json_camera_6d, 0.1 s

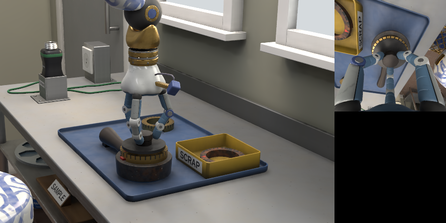R -49 45 1162, -1 95 30, -97 6 -22, 34, tips 0 -25 148, 22 13 147, -21 12 147. Camera 481, 1 -96 -30
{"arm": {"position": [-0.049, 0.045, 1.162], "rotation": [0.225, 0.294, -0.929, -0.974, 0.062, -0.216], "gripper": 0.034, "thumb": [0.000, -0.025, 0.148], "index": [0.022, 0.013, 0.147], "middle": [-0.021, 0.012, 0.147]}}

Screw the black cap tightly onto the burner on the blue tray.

{"arm": {"position": [-0.049, 0.045, 1.161], "rotation": [0.169, 0.296, -0.940, -0.986, 0.045, -0.163], "gripper": 0.017, "thumb": [0.000, -0.010, 0.140], "index": [0.004, 0.002, 0.137], "middle": [-0.003, 0.002, 0.137]}}
